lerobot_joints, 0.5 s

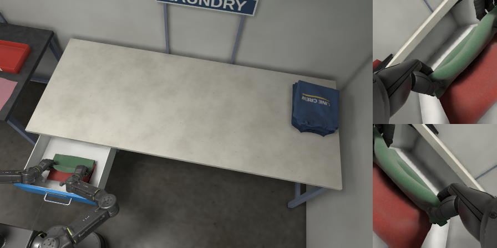R joints 73 40 -103 112 19 -63 86, 521 -86 709, 16 3 -99, 97 17 16, 3, tips 18 32 104, 17 49 106, 3 47 105, -11 41 102, -23 43 92. L joints 70 44 -99 114 18 -61 83, 520 108 707, 16 -3 -99, -97 17 -16, 0, tips 20 -36 103, 19 -51 107, 4 -44 103, -11 -41 102, -23 -42 92. Torso joints 580. Base. Camera 100 -796 2467, 45 6 -89, 18 -98 2
{"right_j1.pos": 72.8, "right_j2.pos": 39.6, "right_j3.pos": -102.6, "right_j4.pos": 112.3, "right_j5.pos": 19.2, "right_j6.pos": -62.8, "right_j7.pos": 86.3, "right_grip.pos": 3, "right_thumb_x.pos": 18.2, "right_thumb_y.pos": 32.3, "right_thumb_z.pos": 104.2, "right_index_x.pos": 17.3, "right_index_y.pos": 48.7, "right_index_z.pos": 105.8, "right_middle_x.pos": 3.3, "right_middle_y.pos": 46.5, "right_middle_z.pos": 105.1, "right_ring_x.pos": -11.0, "right_ring_y.pos": 41.3, "right_ring_z.pos": 102.1, "right_little_x.pos": -23.4, "right_little_y.pos": 42.8, "right_little_z.pos": 91.9, "left_j1.pos": 69.8, "left_j2.pos": 43.9, "left_j3.pos": -99.2, "left_j4.pos": 113.5, "left_j5.pos": 18.4, "left_j6.pos": -60.8, "left_j7.pos": 83.2, "left_grip.pos": 0, "left_thumb_x.pos": 20.0, "left_thumb_y.pos": -36.3, "left_thumb_z.pos": 103.2, "left_index_x.pos": 18.7, "left_index_y.pos": -51.3, "left_index_z.pos": 106.6, "left_middle_x.pos": 3.5, "left_middle_y.pos": -43.5, "left_middle_z.pos": 103.5, "left_ring_x.pos": -10.9, "left_ring_y.pos": -40.6, "left_ring_z.pos": 102.5, "left_little_x.pos": -22.9, "left_little_y.pos": -42.1, "left_little_z.pos": 91.6, "t1.pos": 580.1, "forward.pos": 0.0, "left.pos": 0.0, "turn_left.pos": 0.0}

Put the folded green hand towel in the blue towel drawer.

{"right_j1.pos": 72.4, "right_j2.pos": 38.6, "right_j3.pos": -104.4, "right_j4.pos": 111.1, "right_j5.pos": 22.3, "right_j6.pos": -62.2, "right_j7.pos": 86.1, "right_grip.pos": 0, "right_thumb_x.pos": 17.2, "right_thumb_y.pos": 63.5, "right_thumb_z.pos": 87.1, "right_index_x.pos": 16.5, "right_index_y.pos": 29.5, "right_index_z.pos": 97.4, "right_middle_x.pos": 3.9, "right_middle_y.pos": 37.2, "right_middle_z.pos": 100.5, "right_ring_x.pos": -10.9, "right_ring_y.pos": 40.8, "right_ring_z.pos": 101.9, "right_little_x.pos": -23.4, "right_little_y.pos": 42.8, "right_little_z.pos": 91.9, "left_j1.pos": 68.5, "left_j2.pos": 43.0, "left_j3.pos": -100.2, "left_j4.pos": 112.2, "left_j5.pos": 21.2, "left_j6.pos": -60.8, "left_j7.pos": 82.0, "left_grip.pos": 0, "left_thumb_x.pos": 17.7, "left_thumb_y.pos": -63.7, "left_thumb_z.pos": 87.2, "left_index_x.pos": 16.2, "left_index_y.pos": -28.7, "left_index_z.pos": 96.6, "left_middle_x.pos": 3.5, "left_middle_y.pos": -39.5, "left_middle_z.pos": 101.1, "left_ring_x.pos": -10.9, "left_ring_y.pos": -40.6, "left_ring_z.pos": 102.5, "left_little_x.pos": -22.9, "left_little_y.pos": -42.1, "left_little_z.pos": 91.6, "t1.pos": 580.8, "forward.pos": 0.0, "left.pos": 0.1, "turn_left.pos": 0.0}
